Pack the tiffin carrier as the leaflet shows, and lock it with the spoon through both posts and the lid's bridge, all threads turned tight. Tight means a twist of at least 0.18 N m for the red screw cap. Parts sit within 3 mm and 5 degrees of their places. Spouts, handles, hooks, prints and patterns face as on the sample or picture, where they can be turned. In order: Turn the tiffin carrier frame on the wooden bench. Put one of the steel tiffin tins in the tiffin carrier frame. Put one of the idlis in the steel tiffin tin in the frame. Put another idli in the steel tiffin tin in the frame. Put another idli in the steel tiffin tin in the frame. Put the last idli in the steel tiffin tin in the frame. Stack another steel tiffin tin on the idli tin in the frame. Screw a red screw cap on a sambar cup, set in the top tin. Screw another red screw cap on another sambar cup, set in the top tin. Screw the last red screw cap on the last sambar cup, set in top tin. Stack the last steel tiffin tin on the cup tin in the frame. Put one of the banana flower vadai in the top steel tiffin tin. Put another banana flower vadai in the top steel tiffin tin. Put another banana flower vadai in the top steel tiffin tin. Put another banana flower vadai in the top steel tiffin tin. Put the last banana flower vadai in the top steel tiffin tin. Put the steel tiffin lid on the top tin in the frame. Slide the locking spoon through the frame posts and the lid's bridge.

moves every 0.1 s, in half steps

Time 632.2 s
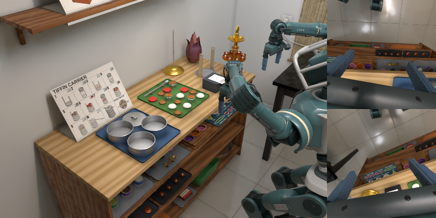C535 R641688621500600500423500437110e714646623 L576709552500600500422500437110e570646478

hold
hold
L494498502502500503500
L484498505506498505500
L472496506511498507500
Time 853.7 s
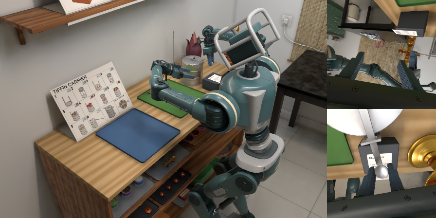C535 R574722697516598491553500585026e633674670 L537710644591534522477500597071e492684558

R472500516
R473500518
R477500516500500500500
R486500508
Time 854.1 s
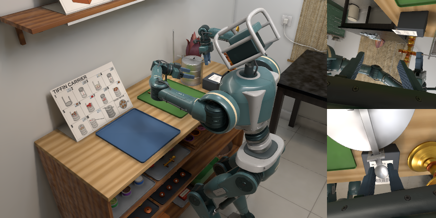C535 R568722700516598490553500585026e626674671 L537710644591534522477500597071e492684558

hold
hold
R500500500500500500516
hold
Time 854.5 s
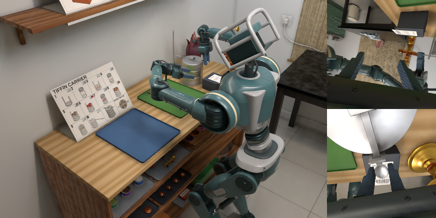C535 R567722701516598491553500585032e625674671 L537710644591534522477500597071e492684558

hold
hold
R500498500
R500484500
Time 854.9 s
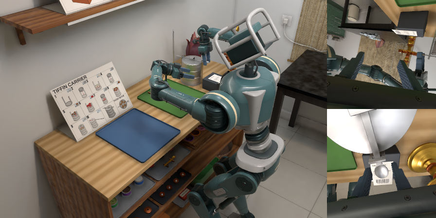C535 R568722701516598491553500585042e625674671 L537710644591534522477500597071e492684558

R502466499e500482497
R505452496e502476496
R512444493
R521438488
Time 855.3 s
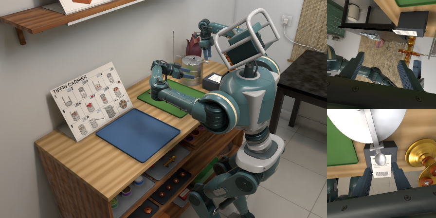C535 R569711700516598491553500585042e625670670 L537710644591534522477500597071e492685558

R526438485e524468492
R523448484e523462490
R517464489e518472491
R511482494e509484495
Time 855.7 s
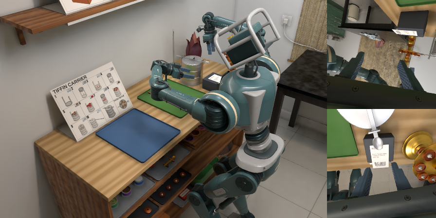C535 R574701697515598491553500585042e630663669 L537710644591534522477500597071e492684558

hold
hold
hold
hold
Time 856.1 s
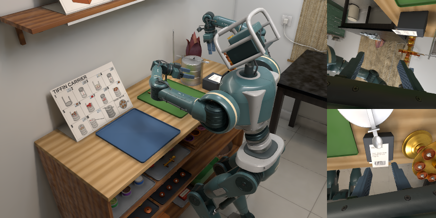C535 R574701697516598490553500585042e630662668 L537710644591534522477500597071e492684558

hold
hold
hold
hold
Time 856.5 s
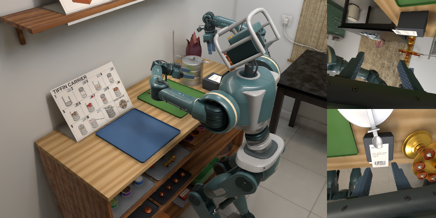C535 R574701697516598490553500585042e630662668 L537710644591534522477500597071e492684558

done
